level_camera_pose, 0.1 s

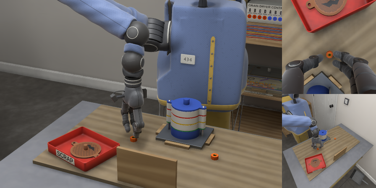R -33 811 1494, 0 100 -1, -35 1 94, 28, tips 0 -28 175, 15 22 176, -15 22 176. Base. Camera 874, 0 41 91, 100 1 0
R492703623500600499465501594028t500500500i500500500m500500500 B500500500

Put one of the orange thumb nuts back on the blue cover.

R492703623500600499465501594019t500505500i500500501m500500501
